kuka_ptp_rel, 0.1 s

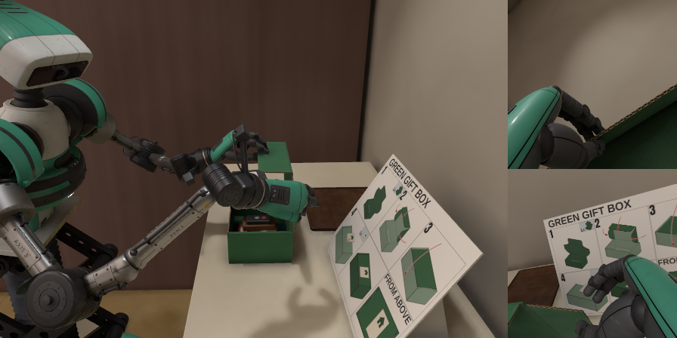R joints 51 31 -15 94 57 -65 52, 667 -151 229, 17 79 -59, 98 -21 0, 30, tips 15 24 124, 23 69 125, 6 69 125, -10 40 66, -21 39 60. L joints 44 35 -54 118 -56 -60 84, 609 80 247, 96 0 -28, -28 0 -96, 0, tips 16 -40 124, 24 -54 126, 6 -54 125, -10 -41 57, -22 -42 51. Torso joints 216. Base. Camera 582 -920 626, 0 92 -39, 100 -1 -1

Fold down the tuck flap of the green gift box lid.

R: PTP_REL {A1 0.04, A2 -0.03, A3 -0.03, A4 -0.07, A5 -0.01, A6 0.01, A7 -0.02}
R: GRIP(29.8)
L: PTP_REL {A1 -0.03, A2 0.00, A3 0.00, A4 -0.10, A5 -0.06, A6 0.06, A7 0.11}
L: SET_middle({middle_x -0.5, middle_y -1.4, middle_z -0.1})
L: SET_ring({ring_x 0.4, ring_y -1.7, ring_z -0.8})
